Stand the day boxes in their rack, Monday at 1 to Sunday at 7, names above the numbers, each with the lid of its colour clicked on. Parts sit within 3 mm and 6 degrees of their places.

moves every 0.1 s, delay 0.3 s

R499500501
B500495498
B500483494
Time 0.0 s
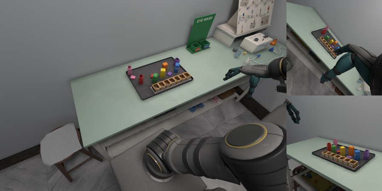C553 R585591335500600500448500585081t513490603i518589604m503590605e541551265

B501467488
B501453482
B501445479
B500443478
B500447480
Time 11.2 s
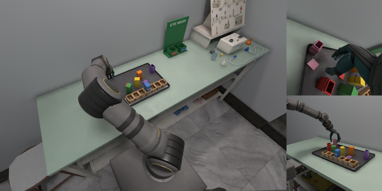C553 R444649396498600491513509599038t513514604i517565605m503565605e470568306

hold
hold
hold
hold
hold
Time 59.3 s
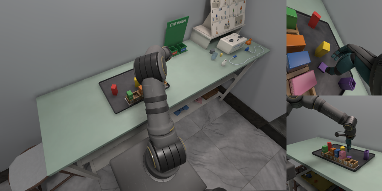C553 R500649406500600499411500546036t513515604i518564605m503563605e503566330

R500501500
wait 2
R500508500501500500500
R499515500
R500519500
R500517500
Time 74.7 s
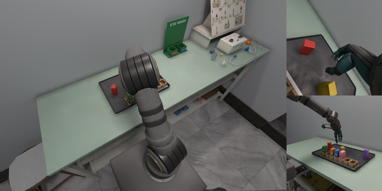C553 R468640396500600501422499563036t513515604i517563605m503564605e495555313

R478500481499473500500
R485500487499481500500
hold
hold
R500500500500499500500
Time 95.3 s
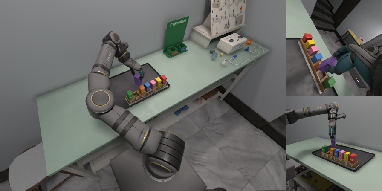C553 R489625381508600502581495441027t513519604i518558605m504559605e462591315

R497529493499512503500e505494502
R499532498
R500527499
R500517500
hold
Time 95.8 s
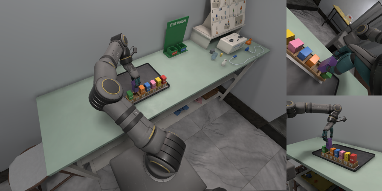C553 R486631375500600500553500415027t513519604i518558605m504559605e468580317

Rt502514497
hold
hold
R502503500499501500500
R503507500499502499500
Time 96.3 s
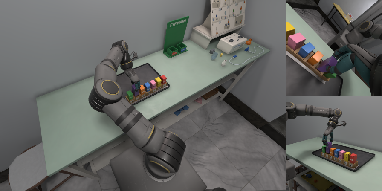C553 R486637374500600500553500415027t513519604i518558605m504559605e467582318

R502514500
R501518500
R501519500
R501515500
R501509500
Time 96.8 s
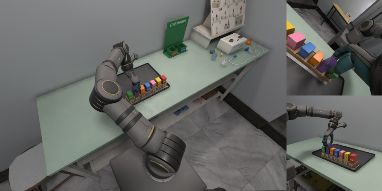C553 R487640374501600499551499414027t514518604i518558605m504559605e467583318

hold
R500501501
hold
hold
hold
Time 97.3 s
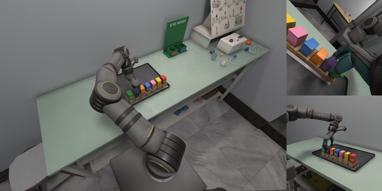C553 R487645374501600499551499414027t514518604i518558605m504559605e467585319

R501500500t501511498i499493498m500497499
R501501500t500504500i500498500m500499500
R501502500t500499500i500501500m500501500
Rt500499500i500501500
R500500500t500498500i500502500m500502500
R500496500t500498500i500502500m500503500
R500490500t500495500i500506500m500506500
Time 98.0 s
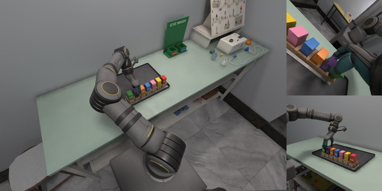C553 R487646374501600499551499414030t513517605i518559606m504559606e467585319

R501482498t500495500i500507500m500507500
R504468490
R508454481500500501500
R510445472
R512445469500500501500t499500500e503468468
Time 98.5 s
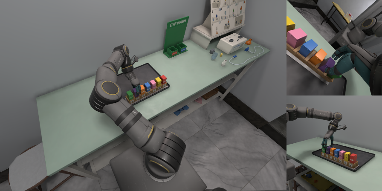C553 R487642374501600499551499414042t513512605i518566606m504566606e467584318

R509454476
R506467485
R503482494
hold
hold
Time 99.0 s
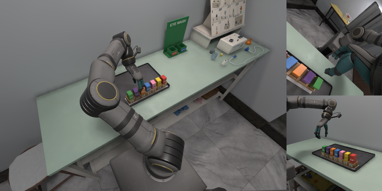C553 R491621364499600500551501414044t513511605i518568606m504568606e468571307

R500499501
hold
hold
hold
hold
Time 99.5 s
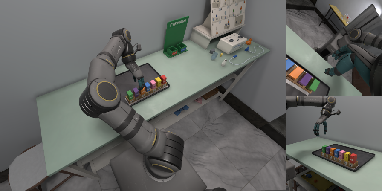C553 R491618363500600500551500414044t512511605i518568606m504568606e469570306

hold
hold
hold
hold
hold
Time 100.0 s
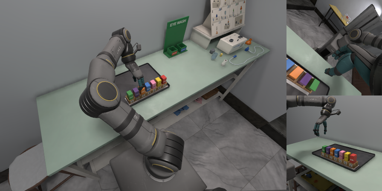C553 R491618363500600500551500414044t512511605i518568606m504568606e469570306

hold
hold
hold
hold
hold
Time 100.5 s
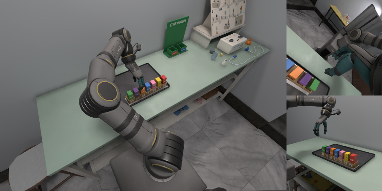C553 R491618363500600500551500414044t512511605i518568606m504568606e469570306

done
